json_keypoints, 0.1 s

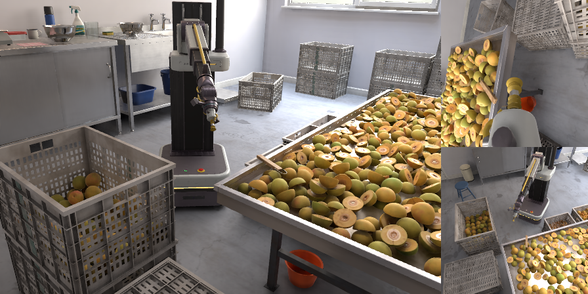R 860 71 770, 82 7 -57, -30 -80 -52, 40. Camera 2241 -37 1276, -92 9 -39, 9 100 3
{"arm": {"points": [762.5, 62.7, 839.3, 869.3, 95.1, 785.9, 851.5, 46.9, 754.9]}}

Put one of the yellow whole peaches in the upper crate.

{"arm": {"points": [766.8, 114.5, 832.8, 871.7, 153.9, 780.5, 856.5, 105.8, 748.1]}}
